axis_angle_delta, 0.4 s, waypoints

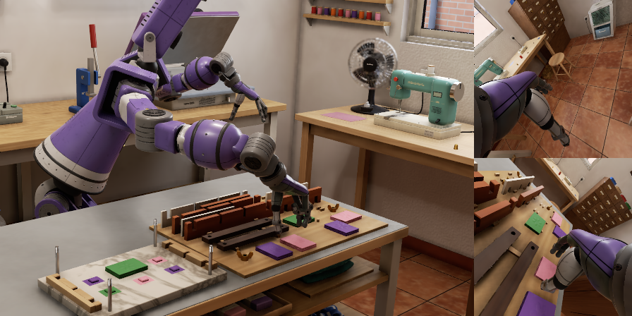R 504 -596 55, 10 -13 -99, 80 61 0, 63, tips 15 8 125, 24 86 125, 6 86 125, -10 40 66. L 456 302 121, 0 0 -100, -100 0 0, 96, tips 15 12 123, 21 -106 124, 4 -106 125, -13 -107 122. Base. Camera 267 -2145 654, 6 96 -27, 100 -5 4

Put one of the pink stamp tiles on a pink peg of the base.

right position: 0.5 0.2 0.0; rotation: -0.22 -0.04 0.97 2.3; gripper: 6.4; thumb: 0.0 0.0 0.0; index: 0.0 -0.1 0.0; middle: 0.0 0.0 0.0; ring: 0.0 0.0 0.0
left position: 0.0 0.0 0.0
base: 0.0 0.0 0.0
